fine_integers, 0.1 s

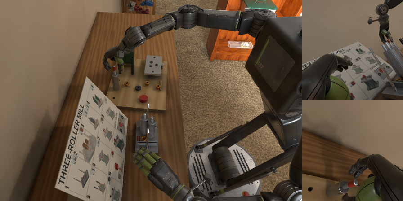R 676 -260 155, 0 -1 -100, 85 -52 0, 46, tips 15 16 124, 24 77 126, 6 77 125, -10 40 66, -22 39 59. L 581 206 107, 44 -67 -60, -42 43 -80, 96, tips 15 12 123, 21 -106 124, 4 -106 125, -13 -107 122, -28 -104 102. Base. Camera 668 555 839, -14 -65 -74, -99 16 5
67558,-26013,15503,27347,15326,-33,4610,1478,1624,12433,2360,7741,12569,587,7728,12546,-975,4006,6601,-2166,3915,5944,58123,20631,10669,-8918,24802,-12902,9600,1502,1200,12308,2110,-10568,12423,401,-10622,12529,-1254,-10689,12155,-2815,-10438,10222,0,0,0

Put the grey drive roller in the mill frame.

67498,-26011,14993,27350,15322,-36,4634,1491,1601,12434,2357,7746,12567,584,7733,12542,-979,4015,6594,-2118,3902,5893,58105,20643,10676,-8917,24802,-12901,9600,1499,1194,12310,2112,-10563,12425,401,-10616,12531,-1257,-10692,12153,-2816,-10435,10224,2,8,2
